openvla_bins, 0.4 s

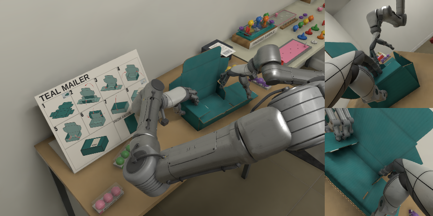R 303 -70 1313, 3 75 66, -72 -44 54, 104, tips 8 -15 130, 25 113 135, 7 119 132, -11 118 129. L 106 -3 1247, 40 38 83, -71 70 2, 45, tips 14 -20 134, 25 -81 135, 7 -82 135, -11 -81 132. Base. Camera 916, 0 -73 -68

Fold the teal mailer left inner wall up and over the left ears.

120 139 129 152 134 162 245 128 128 128 128 128 128 128 127 129 128 128 128 128 128 128 128 128 128 74 128 128 128 128 128 128 128 128 128 128 128 128 128 128 128
